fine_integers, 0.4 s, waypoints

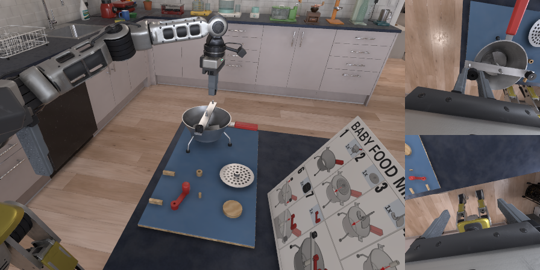R 332 -80 1222, 0 0 -100, 0 -100 0, 110. L 469 572 1081, 0 0 -100, -13 -99 0, 24. Base. Camera 574 -219 1438, -14 81 -57, 98 18 2
33153,-8042,122184,-31400,1,-9,11000,46927,57222,108140,31319,-1991,-48,2361,0,0,0

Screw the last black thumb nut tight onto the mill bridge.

33163,-8049,122174,-31404,-2,-5,11000,47052,58093,107994,31391,-1321,-40,28,-7,1,1
